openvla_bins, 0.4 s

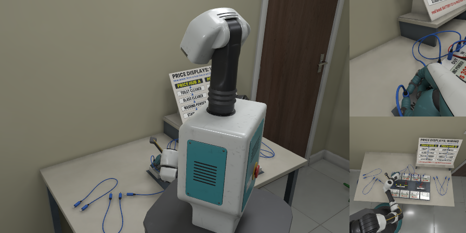R -96 222 1557, -60 53 60, 47 -38 80, 1, tips 19 35 107, 18 57 108, 7 44 65, -10 42 58, -22 41 52. Base. Camera 899, 2 -91 -42

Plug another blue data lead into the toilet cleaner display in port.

127 128 128 128 128 128 28 127 118 131 126 139 132 128 127 131 128 127 132 128 127 132 128 128 128
